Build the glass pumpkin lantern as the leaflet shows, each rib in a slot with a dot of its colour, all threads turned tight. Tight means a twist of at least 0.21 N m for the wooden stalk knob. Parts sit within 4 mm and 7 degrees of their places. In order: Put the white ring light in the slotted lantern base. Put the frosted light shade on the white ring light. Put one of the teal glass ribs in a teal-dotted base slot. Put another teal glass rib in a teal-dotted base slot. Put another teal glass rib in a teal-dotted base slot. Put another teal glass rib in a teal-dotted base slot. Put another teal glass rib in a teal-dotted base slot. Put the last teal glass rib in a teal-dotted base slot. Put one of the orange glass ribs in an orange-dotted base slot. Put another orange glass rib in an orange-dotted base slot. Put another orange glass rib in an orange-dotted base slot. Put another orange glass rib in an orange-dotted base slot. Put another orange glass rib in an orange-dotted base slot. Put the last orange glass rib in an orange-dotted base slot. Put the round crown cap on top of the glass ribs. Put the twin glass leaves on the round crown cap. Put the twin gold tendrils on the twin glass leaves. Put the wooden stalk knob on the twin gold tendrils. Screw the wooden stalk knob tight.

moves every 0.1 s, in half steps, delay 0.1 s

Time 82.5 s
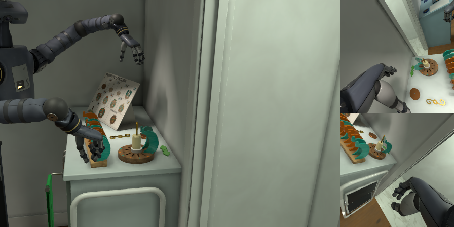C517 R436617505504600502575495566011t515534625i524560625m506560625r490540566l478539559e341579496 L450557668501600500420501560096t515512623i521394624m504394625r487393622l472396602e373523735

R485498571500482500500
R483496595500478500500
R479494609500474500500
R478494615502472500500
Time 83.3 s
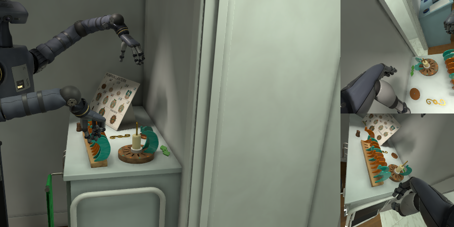C517 R427616551503600504545495589011t515534625i524560625m506560625r490540566l478539559e345582499 L450557668501600500420501560096t515512623i521394624m504394625r487393622l472396602e373523735

R478496615500472500500
R480494615502472500500
R480494615502472500500e554506535
R478496615500472502500
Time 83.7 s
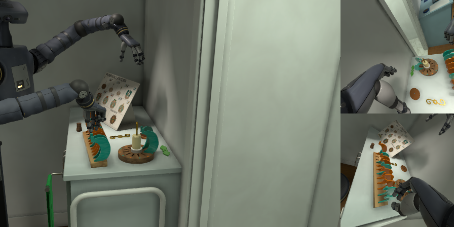C517 R423615576502600504524495597011t515534625i524560625m506560625r490540566l478539559e356584506 L450557668501600500420501560096t515512623i521394624m504394625r487393622l472396602e373523735

R478496615500472502500
R480496615502472500500
R478494615502470500500
R477494613500470500500
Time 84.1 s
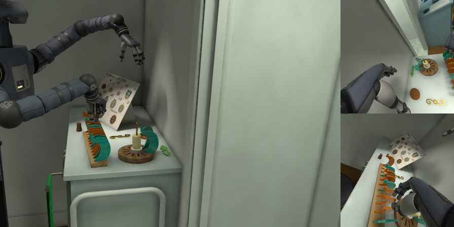C517 R417614602500600505502495600011t515534625i524560625m506560625r490540566l478539559e370587518 L450557668501600500420501560096t515512623i521394624m504394625r487393622l472396602e373523735

R477496613500472500500e560498577
R478498615502472500500e554496579
R478498615502472500500
R479504609500474500500
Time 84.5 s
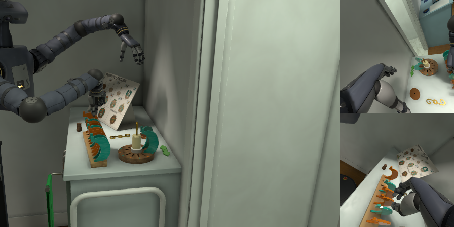C517 R413613628499600505480495598011t515534625i524560625m506560625r490540566l478539559e382586537 L450557668501600500420501560096t515512623i521394624m504394625r487393622l472396602e373523735

R482514591500478500500
R487524569502484500500
R492530536502492500500
R496532508
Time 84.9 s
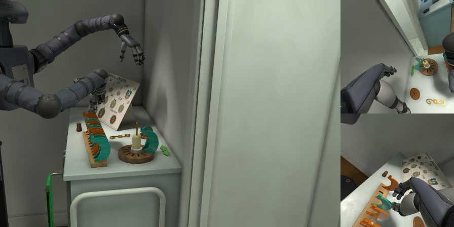C517 R410618644498600504468495594011t515534625i524560625m506560625r490540566l478539559e387589551 L450557668501600500420501560096t515512623i521394624m504394625r487393622l472396602e373523735

R500522498
hold
hold
hold
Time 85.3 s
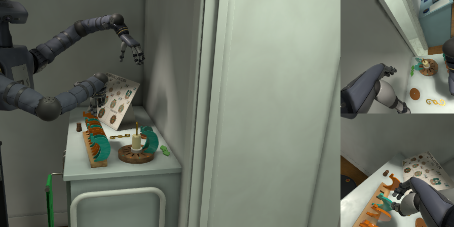C517 R410621643498600505468495595011t515534625i524560625m506560625r490540566l478539559e386590551 L450557667501600500420501560096t515512623i521394624m504394625r487393622l472396602e373523735

R500514500500498498500
R500530498
R500534498
R500530500
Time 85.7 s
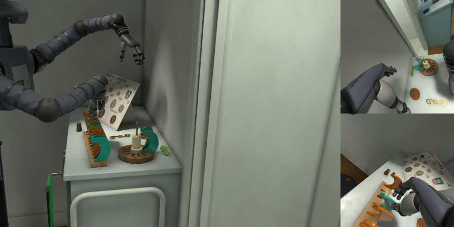C517 R410626643499600505467495594011t515534625i524560625m506560625r490540566l478539559e386593551 L450557668501600500420501560096t515512623i521394624m504394625r487393622l472396602e373523735

R500518500
R498506500500498500500
hold
R500500500
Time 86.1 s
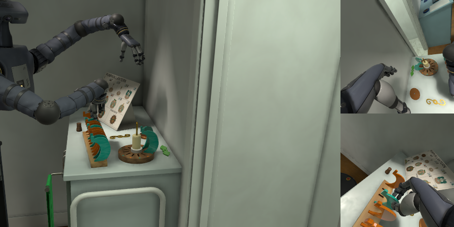C517 R410628643498600505466495594011t515534625i524560625m506560625r490540566l478539559e385594551 L450557668501600500420501560096t515512623i521394624m504394625r487393622l472396602e373523735

Rt500505500i500495500m500496500
R500500500500502500500t500506500m500495500
Rt500506500i500494500m500495500
Rt500504500i500494500m500495500
Rt501504498i499498499m500499499
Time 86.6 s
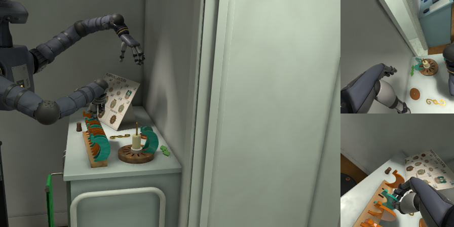C517 R410628644498600505467495594003t515537625i524556626m506556626r490540566l478539559e385594551 L450557668501600500420501560096t515512623i521394624m504394625r487393622l472396602e373523735

Rt501509496i499497498m500498498r500500498l501500499
Rt502514495i498496497m500496497r500500497l501500497
Ri499495498
Rr500500497l501500497
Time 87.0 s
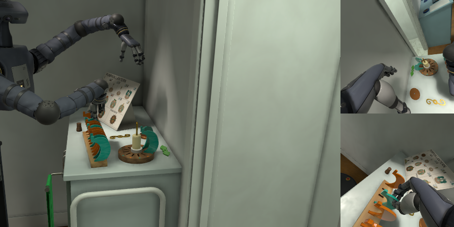C517 R410628643498600505467495594002t515539624i524556625m506556625r490540564l479539557e385594551 L450557668501600500420501560096t515512623i521394624m504394625r487393622l472396602e373523735

R498498498t501511496i499494498r500500497
Rm499494497l500500498
R500498498r500500497l500500498
hold
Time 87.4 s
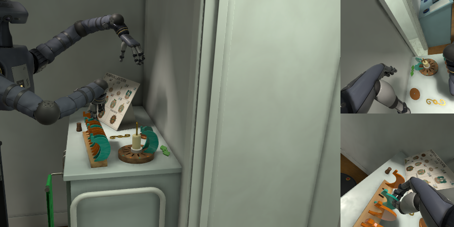C517 R410628643499600505467495594001t515539624i524556625m506556625r490540561l479539555e385594551 L450557668501600500420501560096t515512623i521394624m504394625r487393622l472396602e373523735

R500498500m500495498r500501497l500501498
hold
R498492500
R498482500r500501498l500501499e506484498
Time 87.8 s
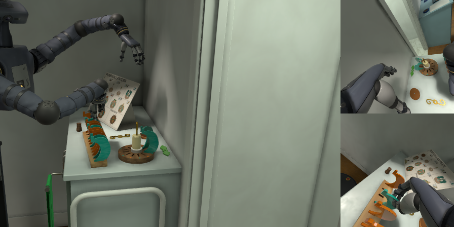C517 R410628643498600505467495594002t515539624i524556625m506556625r490541558l479540552e385594551 L450557668501600500420501560096t515512623i521394624m504394625r487393622l472396602e373523735

R500474500
R500466500
R500448500r499501499l500501499
R500424500
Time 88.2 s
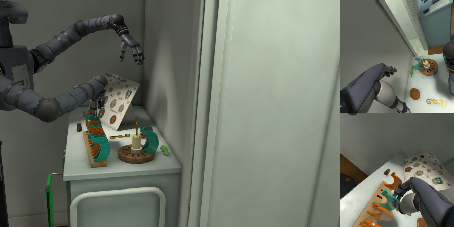C517 R410621643498600505467495594001t515539624i524556625m506556625r490542556l478541551e387589550 L450557668501600500420501560096t515512623i521394624m504394625r487393622l472396602e373523735

R500400500
R500386500500502502500
R508382492500508502500e514428503
R521384481500516500500
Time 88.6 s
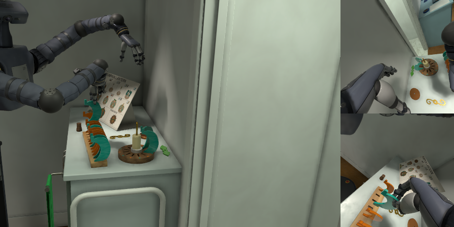C517 R410599643498600505468494595001t515539624i524556625m506556625r489542556l478542551e390576552 L450557668501600500420501560096t515512623i521394624m504394625r487393622l472396602e373523735

R540396464500532500500
R559418445500548500500
R577442430500558500500
R586464422500566500500
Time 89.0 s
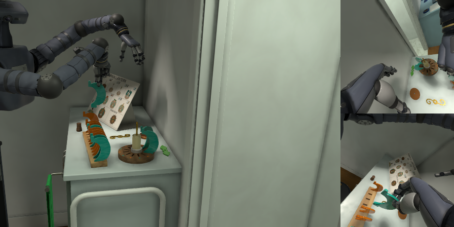C517 R421578634500600505496495600001t515539624i524556625m506556625r489542556l478542551e389565545 L450557668501600500420501560096t515512623i521394624m504394625r487393622l472396602e373523735

R590476420500570500500
R590480422500570498500e480472457
R590482424500570498500e482470467
R590484422500572498500e489470481
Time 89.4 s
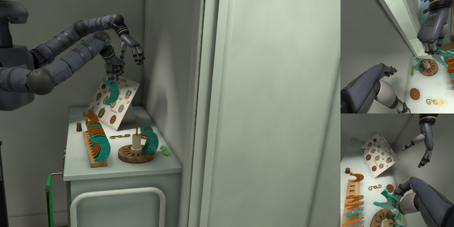C517 R441573616502600505548494588001t515539624i524556625m506556625r489542556l478542551e384559536 L450557667501600500420501560096t515512623i521394624m504394625r487393622l472396602e373523735

R590488422500572498500e491474488
R592494421500570498500e496476498
R585518428498564500500
R571548440498554500500
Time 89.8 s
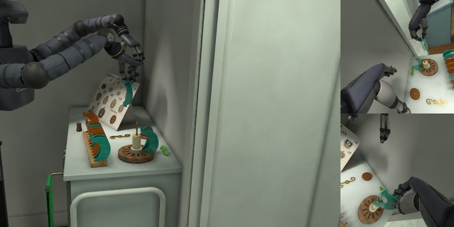C517 R461571598504600504586494550001t515539624i524556625m506556625r489542556l478542551e384554535 L450557668501600500420501560096t515512623i521394624m504394625r487393622l472396602e373523735

R550578458498540498500
R529604477498524498500
R513622489498510498500
R504626496e493560486
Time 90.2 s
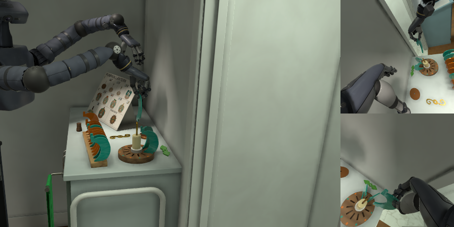C517 R471590590505600502596495526001t515539624i524556625m506556625r489542556l478542551e384564534 L450557668501600500420501560096t515512623i521394624m504394625r487393622l472396602e373523735

R500616500e491552488
R498604502500500500500e494544494
R498584502
R498556500
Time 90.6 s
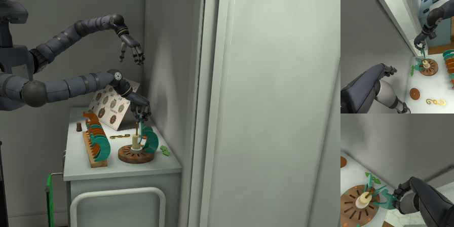C517 R471614590505600501596495526001t515539624i524556625m506556625r489542556l478542551e382574532 L450557668501600500420501560096t515512623i521394624m504394625r487393622l472396602e373523735

R498534500
hold
hold
hold
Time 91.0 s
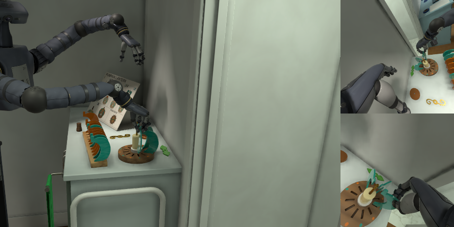C517 R471621590505600501596494526001t515539624i524556625m506556625r489542556l478542551e382577532 L450557668501600500420501560096t515512623i521394624m504394625r487393622l472396602e373523735

hold
R500508500
R502516500
R502518500
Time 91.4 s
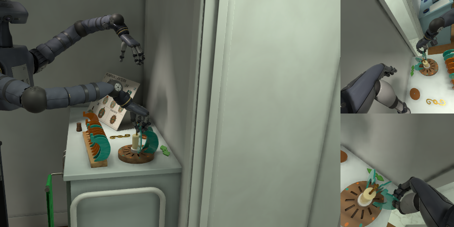C517 R471622590505600501596494526001t515539624i524556625m506556625r489542556l478542551e382578532 L450557668501600500420501560096t515512623i521394624m504394625r487393622l472396602e373523735

R500518500
R496520498502500498500
R494518498504500496500
R496510498
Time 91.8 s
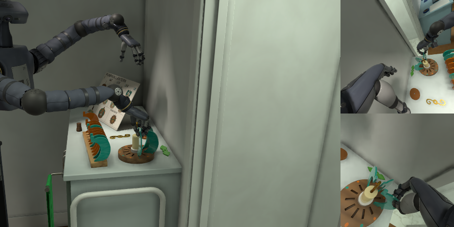C517 R471626590506600502596493526001t515539624i524556625m506556625r489542556l478542551e381580532 L450557668501600500420501560096t515512623i521394624m504394625r487393622l472396602e373523735

hold
Rt502510497m500494497r500501500
hold
Rt501508498i499495498m499495498
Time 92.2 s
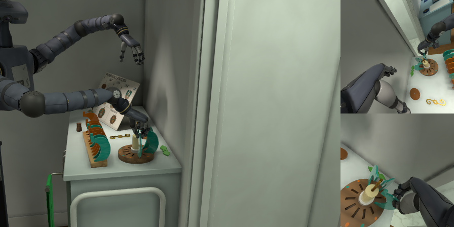C517 R471627590507600503596492526002t515539624i524555625m507556625r490543556l478542551e381581531 L450557668501600500420501560096t515512623i521394624m504394625r487393622l472396602e373523735

Rt500503499i500499499m499499499
R500498498t500500499i500501500m500501500r500499500
Rt500498499i500503500m500503500
R500496500t500497500i500503500m500503500
R500490500t500497500i500503500m500503500
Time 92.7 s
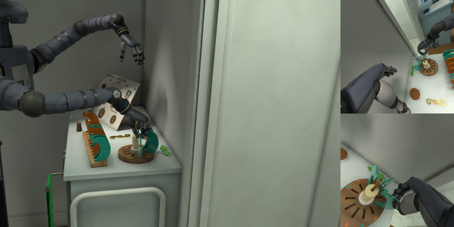C517 R471627589507600503596492526006t515537624i524558625m506558625r490542556l478542551e381581531 L450557668501600500420501560096t515512623i521394624m504394625r487393622l472396602e373523735

R498482500t500497500r500499502l500499502
R496466500t500498500r500499503l500499503
R494452500500498500500r500499507l500499503
R484444505500490500500l501498505
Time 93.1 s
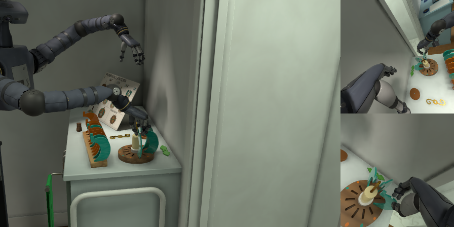C517 R471621589507600503596492526011t515534624i524560625m506560625r490541558l478541553e381578530 L450557668501600500420501560096t515512623i521394624m504394625r487393622l472396602e373523735

R471444515500476500500l501499503
R445458531500450500500r500500502l500500503e485482473
R420478544500428498500r500500502l500500502
R406492551500416498500r500500502
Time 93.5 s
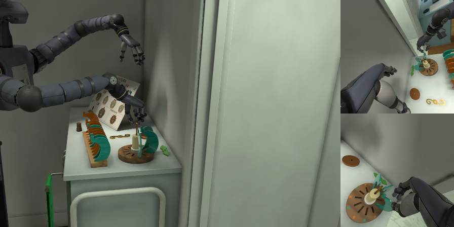C517 R461611595507600505585492552011t515534624i524560625m506560625r490540564l478540557e378575525 L450557668501600500420501560096t515512623i521394624m504394625r487393622l472396602e373523735

R404500553502412500500r500500502
R405504555502412500500l501500501
R405506557502412500500
R405510559502410502500
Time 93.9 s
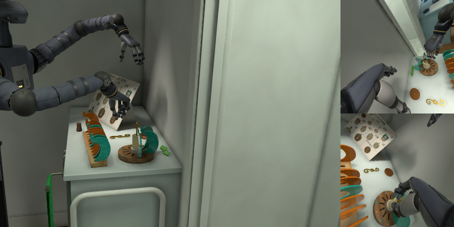C517 R440611606504600509535490593011t515534624i524560625m506560625r490540566l478540559e377580525 L450557667501600500420501560096t515512623i521394624m504394625r487393622l472396602e373523735

R407514557502412502500l500499501e520520537
R418522548502426502500e520516537
R436530537500442502500
R463538520500466502500
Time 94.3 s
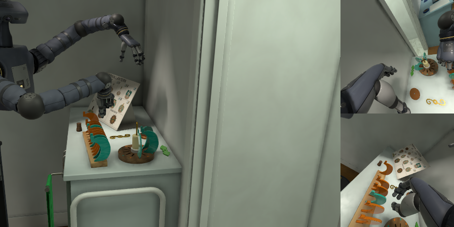C517 R421614617499599510477490597011t515534624i524560625m506560625r490540566l478539560e381584532 L450557668501600500420501560096t515512623i521394624m504394625r487393622l472396602e373523735

R488536507
R498524500500498502500
hold
hold
